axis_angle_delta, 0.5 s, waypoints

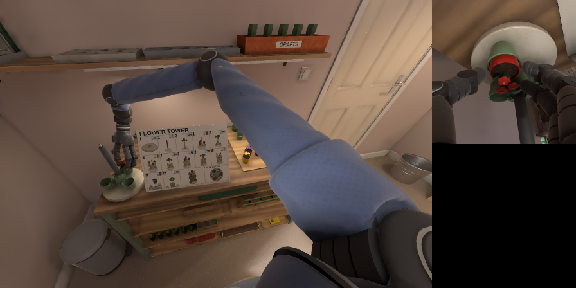R 801 167 89, -35 30 -89, -79 -61 10, 51, tips 0 -37 177, 15 36 179, -15 36 178. Base. Head -25 39. Camera 136 -39 647, 70 -33 -64, -42 -91 0

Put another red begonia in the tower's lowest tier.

position: 0.0 0.0 5.0; rotation: 0.48 0.79 -0.38 0.6; gripper: 5.2; thumb: 0.0 0.0 0.0; index: 0.0 0.1 0.0; middle: 0.0 0.0 0.0
base: 0.0 0.0 0.0
head: 0.1 0.0
